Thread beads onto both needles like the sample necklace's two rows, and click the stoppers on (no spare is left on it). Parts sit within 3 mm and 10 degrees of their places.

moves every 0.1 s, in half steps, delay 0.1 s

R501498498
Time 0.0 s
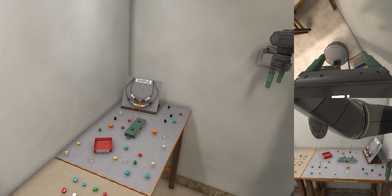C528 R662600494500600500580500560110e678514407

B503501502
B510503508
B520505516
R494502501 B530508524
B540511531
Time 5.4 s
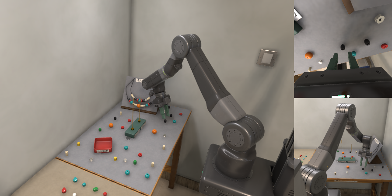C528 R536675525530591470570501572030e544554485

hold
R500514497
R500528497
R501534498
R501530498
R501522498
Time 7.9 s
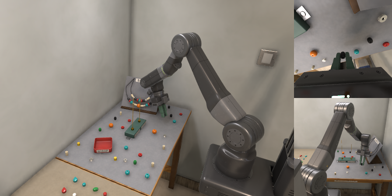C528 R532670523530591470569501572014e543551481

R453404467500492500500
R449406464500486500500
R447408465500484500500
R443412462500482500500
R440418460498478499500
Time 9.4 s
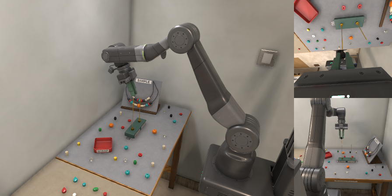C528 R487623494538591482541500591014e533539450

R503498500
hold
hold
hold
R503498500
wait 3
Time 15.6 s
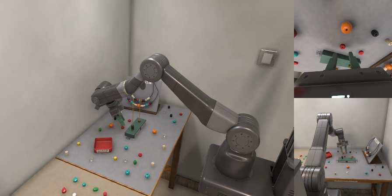C528 R472675506542591504490500599034e509572458

R501528498
R501534498
R501530498
R501522498
R501514498
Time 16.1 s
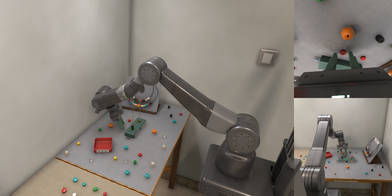C528 R472683506542591504490500599034e508575458

hold
hold
hold
R502498501502500501481
hold
R501498498500500500500
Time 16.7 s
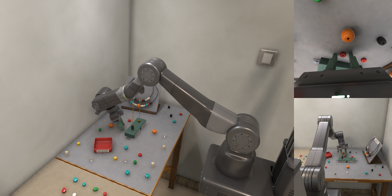C528 R472684506542591505490500599034e507577459

hold
hold
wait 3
R503478500
R503452500
R502420497500508500500
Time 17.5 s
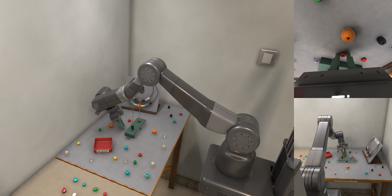C528 R472683506542591504490500599019e507576458

R502400494500518500500
R506390492500526500500
R512388487500532500500
R518390483498536499500
R522390481498536499500
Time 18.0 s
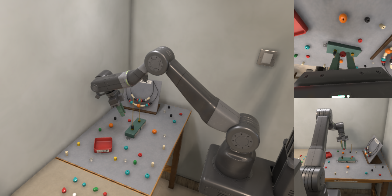C528 R473657505542591497507500600019e515562457

R524392481500534500500
R532394477500532500500
R540406473498526499500
R543424470498520499500
R539454472
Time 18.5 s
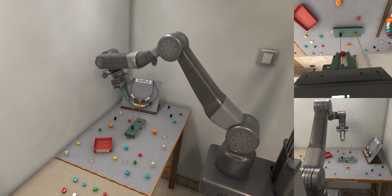C528 R481630499539591485536500593019e527546454

R534478475500504500500
R519494484
hold
hold
hold
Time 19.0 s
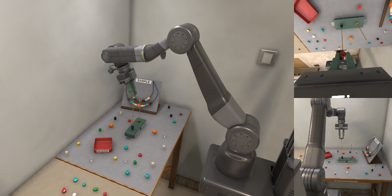C528 R487624494538591483541500591019e533539450

R501502498
R501506498
R501510498
R501512498
R501516498
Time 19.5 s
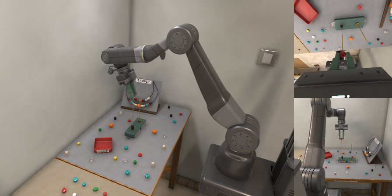C528 R487625494538591483541500591019e533540451

R501522498
R501538498
R501556498
R501574498
R503584500
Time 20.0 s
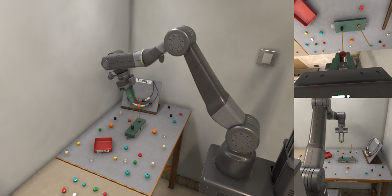C528 R487634494538591483541500591019e530542452

R503588500
R501584498
R501570498
R501558498
R501544498
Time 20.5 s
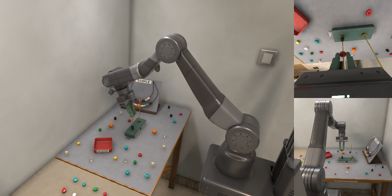C528 R487656494538591482541500591019e523551455

R500534500
R500524500
R501516498
hold
hold
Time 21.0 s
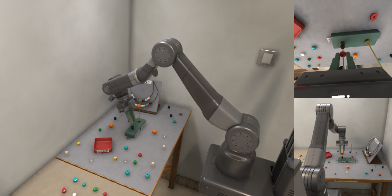C528 R487665494538591483541500591019e520555457

hold
R501498498500500500516
hold
hold
hold
hold
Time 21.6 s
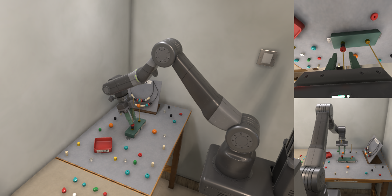C528 R487665494538591483541500591035e520555457

hold
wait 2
R492482504
R479462504
R465448496
R456448485
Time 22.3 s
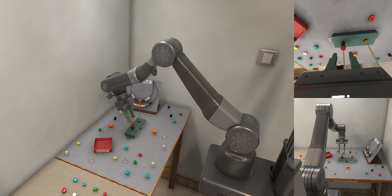C528 R484660495538591483541500591035e520555457

R455464466
R460488447
R471516426
R485536411
R502550408
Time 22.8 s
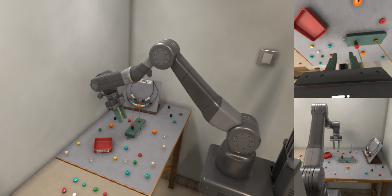C528 R474657481538591483541500591035e517554450

R515556414
R528558426
R533554443
R529544464
R518534483
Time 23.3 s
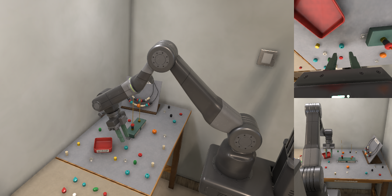C528 R479672462538591483541500591035e515554440

R509520494
hold
hold
hold
hold
R502512501
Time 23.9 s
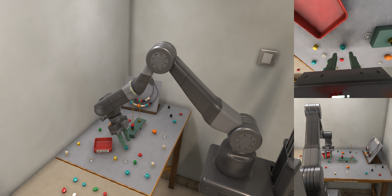C528 R481675461538591483541500591035e513555439

R502528501
R502534501
R500530500
R501522498
R503514500
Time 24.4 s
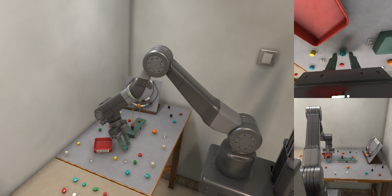C528 R480682461538591483541500591035e511559440

hold
R502500501
hold
hold
R501500498500500500481
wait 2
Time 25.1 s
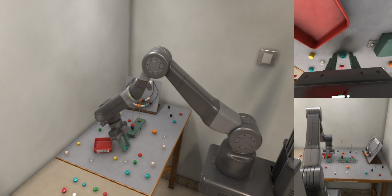C528 R480684461538591483541500591035e510560441

hold
hold
hold
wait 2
R502478504
R501456508
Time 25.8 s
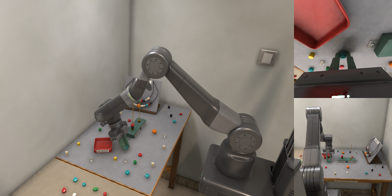C528 R480684461538591483541500591020e510560440

R500430517
R500414527
R499404534
R501402538
R503402540
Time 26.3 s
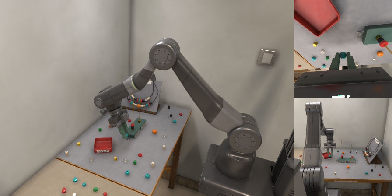C528 R480666467538591483541500591020e517551441

R504402541
R507406543
R511406546
R514408548
R520412550
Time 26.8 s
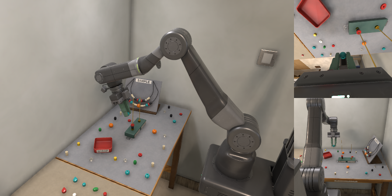C528 R481640478538591483541500591020e527542444

R525428554
R526446555
R522470547
R516490535
R510500517
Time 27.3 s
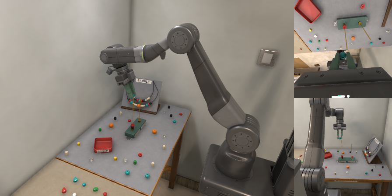C528 R486623492538591482541501591020e533539449

R504500505
hold
hold
R500504497
R500508497
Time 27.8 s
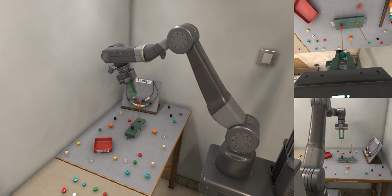C528 R487624494538591483541500591020e533539450

R500510497
R501512498
R503516500
R503522500
R501538498
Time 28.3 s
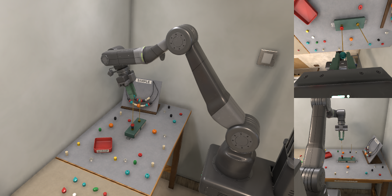C528 R487627494538591483541500591020e532540451

R501554498
R501572498
R501586498
R501590498
R501584498
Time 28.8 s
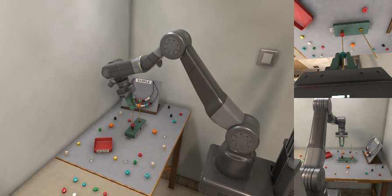C528 R487646494539590482541500591020e527545453

R501570498
R501560498
R501548498
R500536500
R501524498
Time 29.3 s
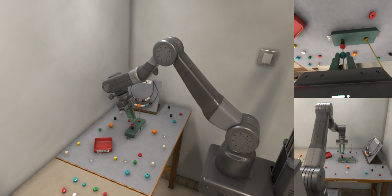C528 R487663494539591483541500591020e521553456

R501514498
R501506498
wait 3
R501498498500500500512
hold
hold
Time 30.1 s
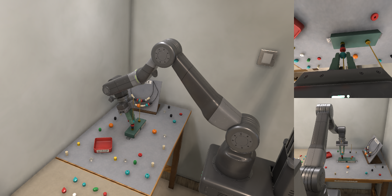C528 R487666494539591483541500591020e520555457

hold
hold
hold
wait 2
R489482504
R474462505
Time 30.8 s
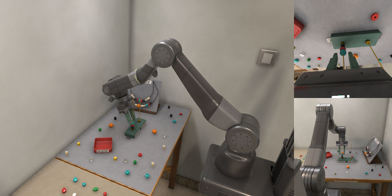C528 R487666494539591483541500591032e520555457

R454446498500498500500
R439442484
R429452461500496500500
R427470440500494500500
R432492424500492500500
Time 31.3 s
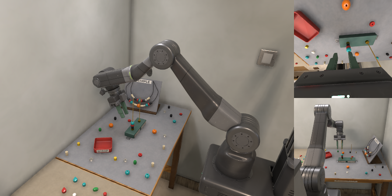C528 R474654491539591483539500592032e517557453

R438508413500492500500
R444520408499492502500
R449526409499492502500
R452532408500490500500
R453538409500490500500
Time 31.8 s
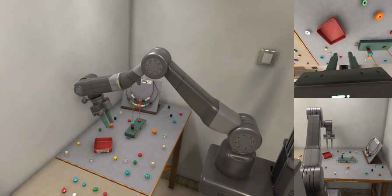C528 R457656469540591486532500595032e509562440

R455542411500492503500
R457546415500494503500
R459548421500494500500
R464548435
R475542456499498502500
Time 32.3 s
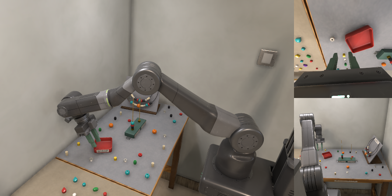C528 R445668446541591490525500597032e500573427

R487534478
R496518492
hold
hold
R502498501
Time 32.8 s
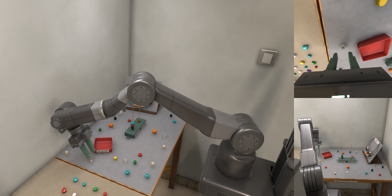C528 R441675439541591490524500597032e497579423

hold
R503506502
R503520502
R503530502
R502532501
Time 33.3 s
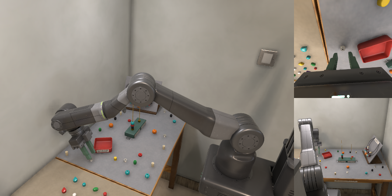C528 R441678439541591490524500597032e496581424

R502526501
R502520501
R502510501
hold
hold
